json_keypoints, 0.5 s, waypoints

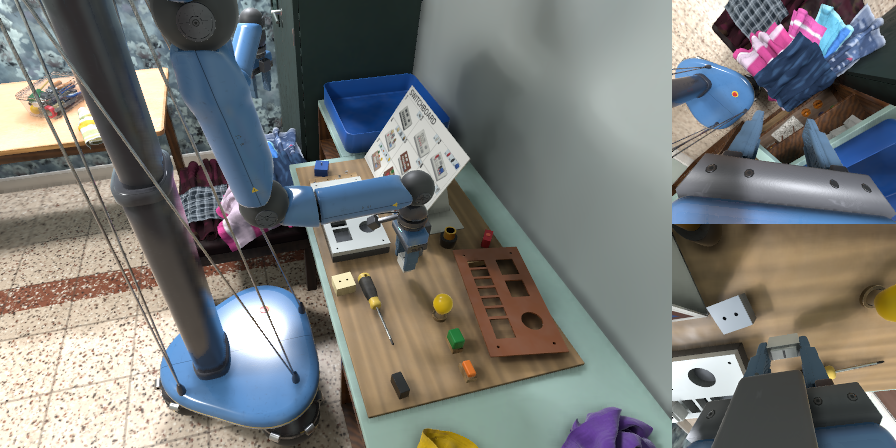R 451 -220 872, 0 0 -100, 3 -100 0, 42. L 200 519 982, 0 0 -100, 77 63 0, 55. Base. Camera 111 -872 1681, 18 70 -69, 97 -24 0
{"right": {"points": [451.0, -220.1, 992.5, 450.4, -188.9, 872.6, 452.5, -250.5, 872.4]}, "left": {"points": [200.3, 518.8, 1101.9, 229.2, 543.0, 982.0, 171.6, 495.7, 981.8]}, "base": [0.0, 0.0, 0.000]}

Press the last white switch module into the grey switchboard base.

{"right": {"points": [406.2, -141.5, 1015.4, 391.7, -120.1, 895.5, 420.6, -162.7, 895.4]}, "left": {"points": [200.1, 519.0, 1101.9, 229.1, 543.2, 982.0, 171.4, 495.9, 981.7]}, "base": [0.0, -0.1, 0.000]}
